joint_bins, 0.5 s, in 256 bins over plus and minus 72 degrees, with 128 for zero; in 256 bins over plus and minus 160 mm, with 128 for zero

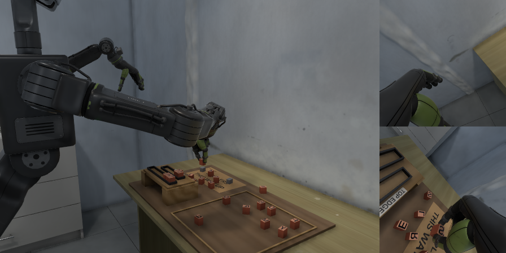R joints 69 22 -75 67 94 -58 -61, 572 -28 104, 19 1 -98, -5 100 0, 9, tips 15 29 124, 16 61 126, 7 45 62, -10 42 56, -22 42 51. L joints 84 79 -56 106 78 -85 30, 462 419 354, -1 0 -100, -100 -9 1, 96, tips 15 12 123, 21 -106 124, 4 -106 125, -13 -107 122, -28 -104 102. Torso joints 408. Base. Camera -33 -952 462, 50 84 -20, 86 -52 -1

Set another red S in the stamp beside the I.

130 132 128 142 144 91 76 0 128 128 128 128 128 128 128 128 128 128 128 128 128 128 128 128 128 128 128 128 128 128 255 128 128 128 128 128 128 128 128 128 128 128 128 128 128 128 128 128 128 128
